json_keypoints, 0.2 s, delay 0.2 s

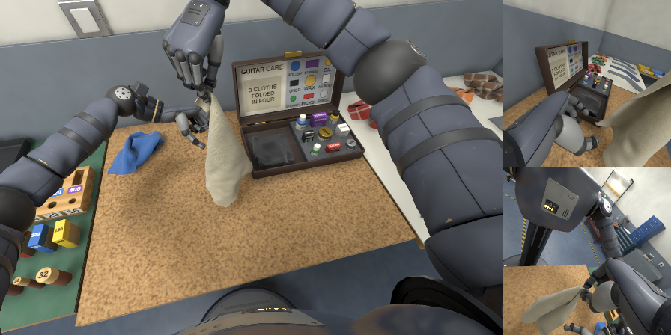R 464 23 379, -8 5 -100, -80 59 9, 0, tips 14 41 123, 17 52 124, 7 45 63, -10 43 56, -22 42 51. L 552 48 174, -55 -53 -64, -69 72 0, 26, tips 15 -18 124, 15 -76 125, 6 -44 74, -10 -41 66, -21 -39 59. Base. Head -8 55. Camera 122 -10 627, 57 -8 -82, -14 -99 0
{"right": {"points": [473.5, 17.0, 498.0, 472.3, 17.1, 377.6, 456.2, 28.9, 379.4], "thumb": [14.1, 41.5, 122.6], "index": [17.3, 51.6, 123.8], "middle": [6.5, 45.0, 62.6], "ring": [-10.1, 43.2, 55.8], "little": [-21.8, 42.1, 50.6]}, "left": {"points": [617.7, 112.2, 251.3, 535.4, 64.9, 174.2, 567.7, 31.5, 174.3], "thumb": [14.9, -18.2, 124.2], "index": [15.4, -75.8, 125.5], "middle": [6.5, -43.5, 73.9], "ring": [-9.6, -40.5, 66.0], "little": [-21.0, -39.0, 59.4]}, "base": [0.0, 0.0, 0.000], "head": [-0.140, 0.958]}

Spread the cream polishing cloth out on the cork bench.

{"right": {"points": [473.5, 17.1, 498.1, 472.3, 17.2, 377.6, 456.2, 28.9, 379.5], "thumb": [19.0, 68.9, 108.8], "index": [22.0, 25.5, 108.2], "middle": [6.5, 44.7, 63.2], "ring": [-10.2, 43.4, 55.8], "little": [-20.9, 41.4, 51.1]}, "left": {"points": [595.5, 86.2, 227.0, 513.4, 38.6, 150.0, 545.6, 5.4, 150.1], "thumb": [14.8, -18.4, 124.2], "index": [15.3, -75.5, 125.5], "middle": [5.7, -43.6, 73.7], "ring": [-9.7, -40.6, 66.1], "little": [-21.7, -38.9, 59.4]}, "head": [-0.143, 0.957]}
